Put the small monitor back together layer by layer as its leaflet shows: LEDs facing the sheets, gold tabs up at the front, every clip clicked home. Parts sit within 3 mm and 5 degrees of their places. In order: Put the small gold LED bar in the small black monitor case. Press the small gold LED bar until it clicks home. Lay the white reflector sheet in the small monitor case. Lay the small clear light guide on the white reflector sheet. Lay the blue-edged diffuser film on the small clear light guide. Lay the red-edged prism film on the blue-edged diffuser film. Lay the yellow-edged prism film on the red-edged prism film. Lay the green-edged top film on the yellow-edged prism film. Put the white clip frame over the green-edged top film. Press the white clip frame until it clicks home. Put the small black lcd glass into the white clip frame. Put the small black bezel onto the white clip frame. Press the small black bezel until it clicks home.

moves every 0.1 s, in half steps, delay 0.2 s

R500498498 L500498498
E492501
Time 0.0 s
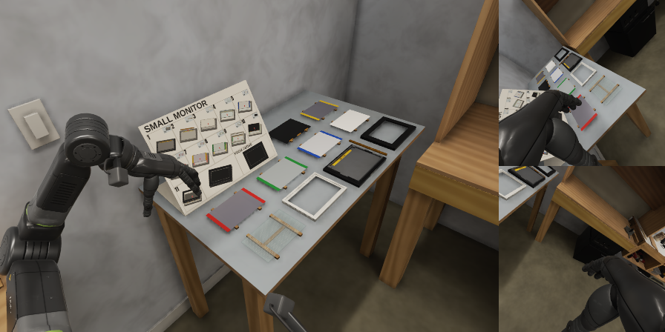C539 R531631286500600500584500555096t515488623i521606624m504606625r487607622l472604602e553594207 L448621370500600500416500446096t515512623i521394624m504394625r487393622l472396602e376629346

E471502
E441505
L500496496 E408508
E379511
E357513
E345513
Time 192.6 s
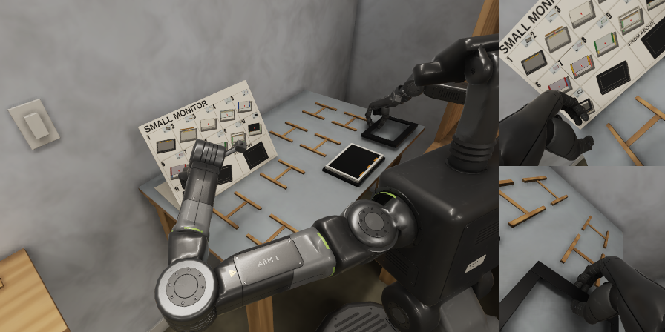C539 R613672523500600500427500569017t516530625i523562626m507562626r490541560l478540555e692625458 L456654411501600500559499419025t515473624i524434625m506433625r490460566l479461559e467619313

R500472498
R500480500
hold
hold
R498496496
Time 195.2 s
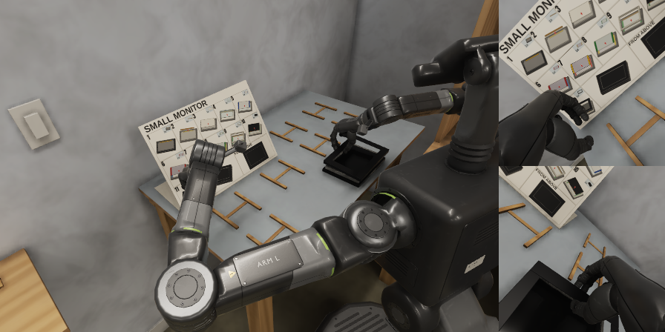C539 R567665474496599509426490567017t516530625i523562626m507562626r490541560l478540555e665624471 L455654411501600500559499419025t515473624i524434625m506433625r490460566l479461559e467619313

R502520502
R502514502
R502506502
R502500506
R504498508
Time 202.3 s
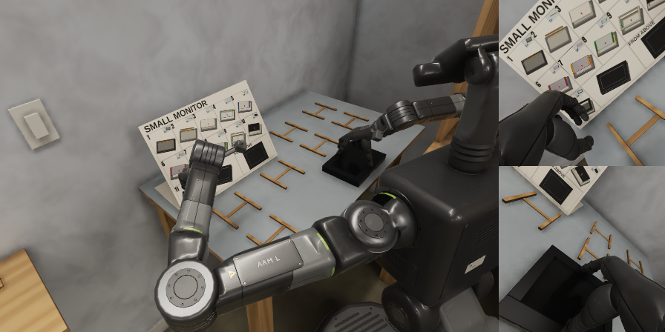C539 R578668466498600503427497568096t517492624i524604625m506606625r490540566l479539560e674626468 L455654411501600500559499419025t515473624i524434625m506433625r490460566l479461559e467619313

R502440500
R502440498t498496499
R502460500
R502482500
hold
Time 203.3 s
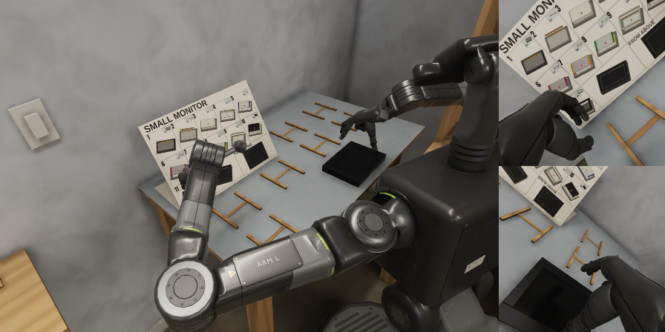C539 R582650469498600502427497568096t515488623i524604625m507606625r490540566l479539560e677617467 L455654411501600500559499419025t515473624i524434625m506433625r490460566l479461559e467619313

R566472534496500498500
R552480529
R531490516498500498500
R512496507 L500500500
hold
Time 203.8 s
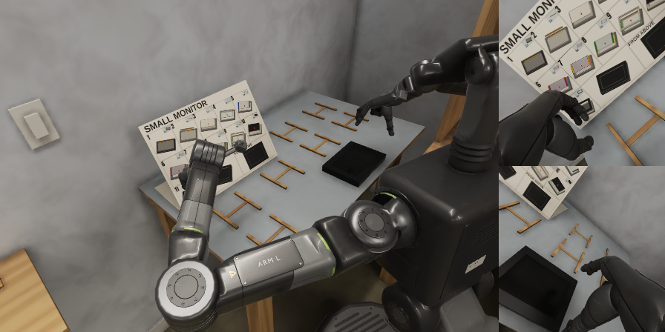C539 R594645475500600500427500568096t515488623i524604625m507607625r490540566l479539560e689616460 L456654411501600500559500419025t515473624i524434625m506433625r490460566l479461559e467619313

hold
hold
hold
hold
hold
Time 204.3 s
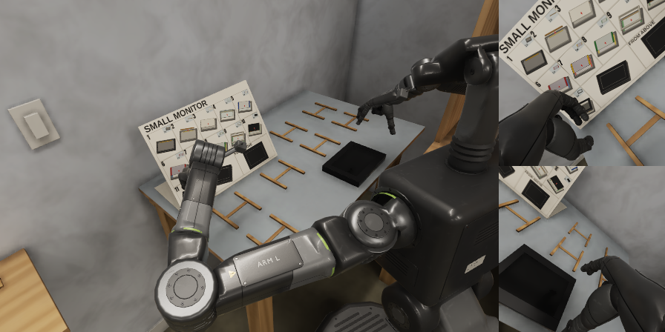C539 R594645475500600500427500568096t515488623i524604625m507607625r490540566l479539560e689616460 L455654411501600500559499419025t515473624i524434625m506433625r490460566l479461559e467619313

hold
hold
hold
hold
hold
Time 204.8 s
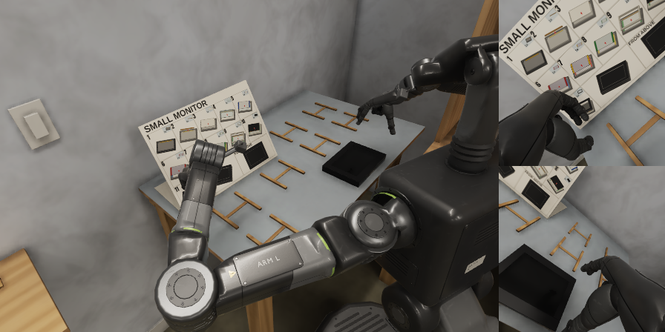C539 R594645475500600500427500568096t515488623i524604625m507607625r490540566l479539560e689616460 L455654411501600500559499419025t515473624i524434625m506433625r490460566l479461559e467619313

done
